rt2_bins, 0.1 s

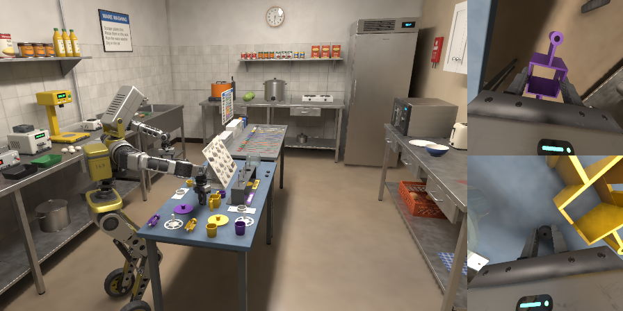R 443 -243 15, 0 0 -100, 24 -97 0, 26. L 440 309 100, 0 0 -100, -86 50 0, 60. Base. Camera -286 -1768 875, 50 80 -32, 84 -54 -2

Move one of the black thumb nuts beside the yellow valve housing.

0 128 128 128 128 128 128 160 128 128 128 128 128 128 140 128 128 128
